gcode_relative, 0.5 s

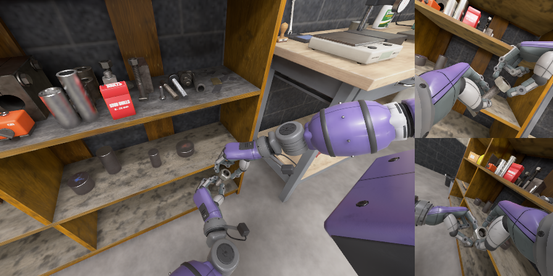R 446 -289 637, 18 27 -95, 72 62 31, 22, tips 15 20 125, 15 72 125, 7 44 74, -10 40 66. L 461 -266 585, 48 -81 -33, -86 -37 -35, 13, tips 15 -26 125, 25 -54 125, 7 -54 126, -11 -44 55. Head -36 42. Camera 215 -49 1082, 60 -44 -67, -59 -81 0

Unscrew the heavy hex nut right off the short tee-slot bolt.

T1 G91 G1 X-1.3 Y0.2 Z0.0 A-15.4 B-8.3 C55.9 S20.2
T1 M100 (thumb) 0.0 -2.5 0.1
T1 M100 (index) 0.2 -6.0 0.1
T2 G91 G1 X0.0 Y0.0 Z0.0 A0.0 B0.0 C0.0 S0.2
